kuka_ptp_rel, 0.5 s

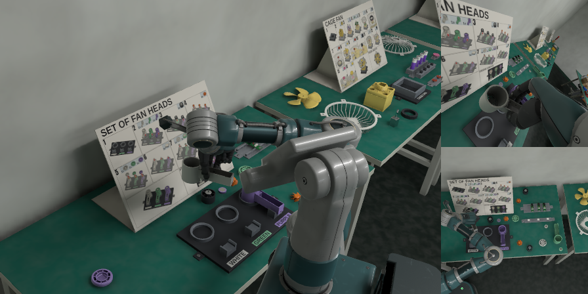R joints 75 88 -67 121 59 -116 115, 382 -460 204, 1 -1 -100, -3 -100 1, 19, tips 14 28 124, 24 61 126, 6 63 125, -11 43 56, -22 42 51. Torso joints 658. Base. Camera 16 559 1035, 26 -78 -57, -93 -37 7

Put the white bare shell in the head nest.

PTP_REL {A1 1.90, A2 0.01, A3 -4.48, A4 2.10, A5 1.22, A6 -1.18, A7 6.36}
GRIP(4.1)
SET_torso({t1 2.6})
